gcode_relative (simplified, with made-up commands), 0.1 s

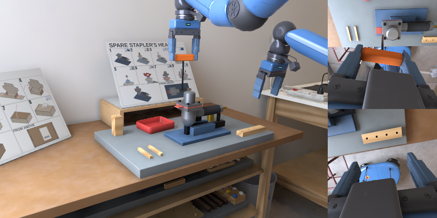R 525 -169 203, 20 0 -98, -3 -100 0, 94. L 672 111 332, 0 0 -100, -24 -97 0, 75. Base. Camera -102 741 419, 79 -56 -27, -58 -82 2

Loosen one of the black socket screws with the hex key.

T2 G91 G1 X-5.2 Y0.1 Z-5.4 A-0.2 B-0.1 C-3.7 S65.4
